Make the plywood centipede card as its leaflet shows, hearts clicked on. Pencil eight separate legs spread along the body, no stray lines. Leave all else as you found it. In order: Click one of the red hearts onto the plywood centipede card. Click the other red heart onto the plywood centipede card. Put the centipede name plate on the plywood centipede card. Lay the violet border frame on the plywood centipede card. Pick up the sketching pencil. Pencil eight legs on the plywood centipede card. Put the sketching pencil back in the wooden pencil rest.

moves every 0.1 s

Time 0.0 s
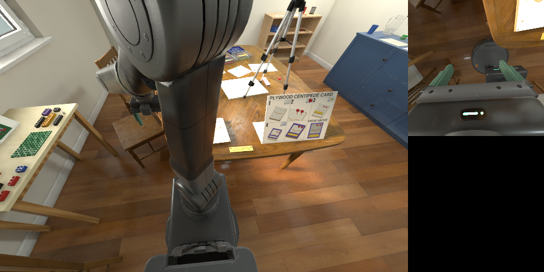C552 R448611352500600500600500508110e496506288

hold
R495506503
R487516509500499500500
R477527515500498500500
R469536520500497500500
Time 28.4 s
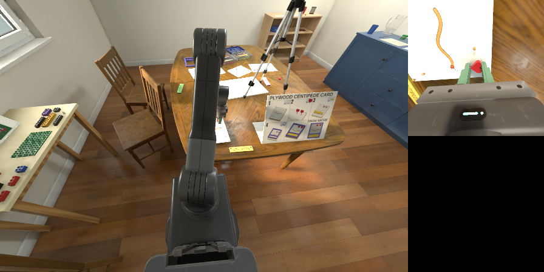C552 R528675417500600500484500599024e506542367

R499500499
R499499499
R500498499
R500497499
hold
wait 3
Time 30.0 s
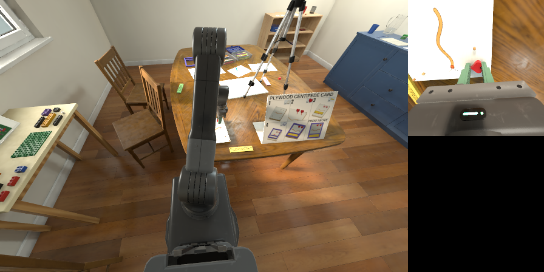C552 R528675417500600500484500599024e506541366

R500499499
hold
hold
hold
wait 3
R499501499
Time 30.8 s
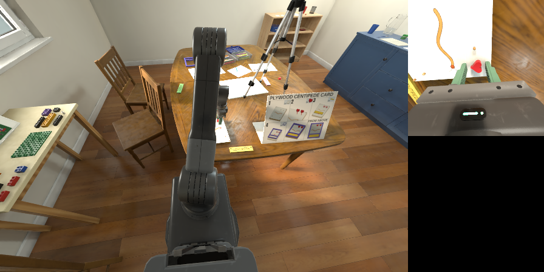C552 R528674417500600500485500599042e506541366

hold
hold
hold
R500485499
R499470500500499500500
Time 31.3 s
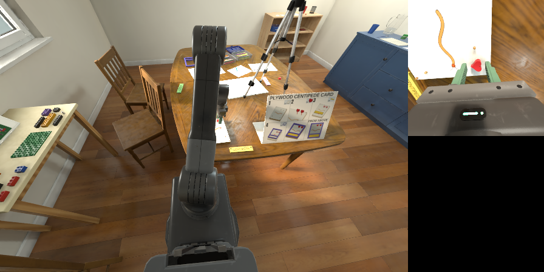C552 R528671417500600500485500599042e506540364

R492457500500498500500
R483451500500497500500
R473448501500495500500
R465449502500493500500
R461450502500493500500
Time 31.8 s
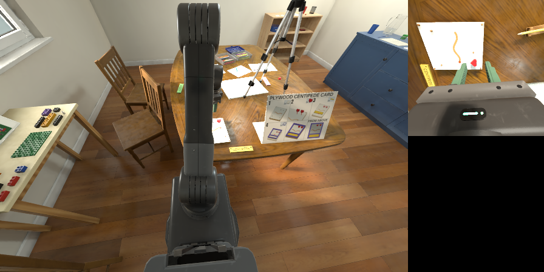C552 R515644418500600500476500597042e499527350

R460450501500492500500
R460450501499492500500
R460450502499492501500
R462454502500493501500
R467460501500494500500
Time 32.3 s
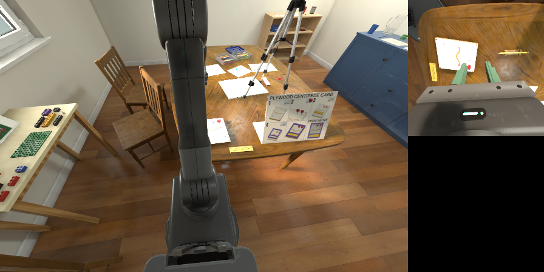C552 R494618419500600500462500593042e491519337

R476471501500495500500
R485481501500497501500
R493490500
hold
hold
hold
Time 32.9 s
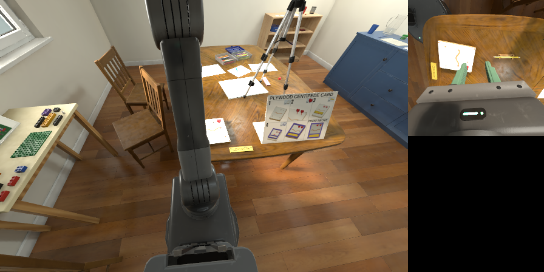C552 R488611420500600500459500591042e488517333

B500499500
B500496500
B501492500
B501487500
R501500499 B502483501
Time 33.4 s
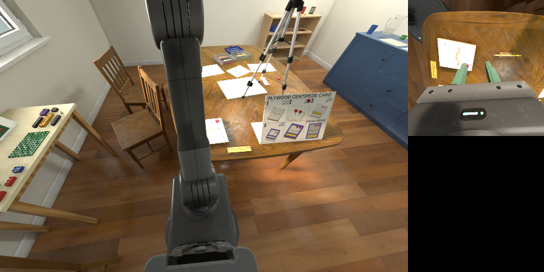C552 R488611420500600500459500591042e488517333

B502479501
B502475501
B503471501
B504467501
B504463501
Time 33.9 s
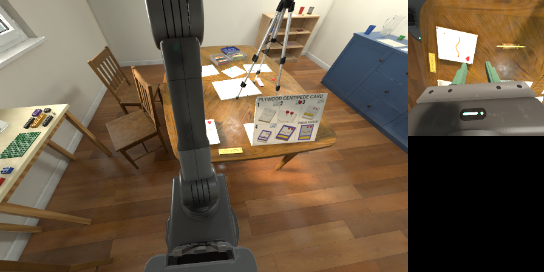C552 R488611419500600500459500591042e487517333

B503459501
B504455501
B505452502
B505449502
B505446502
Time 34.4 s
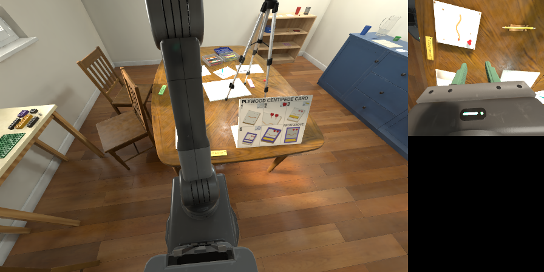C552 R488611419500600500459500591042e486517333

B505443502
B506440502
B506438502
B506436502
B506433502
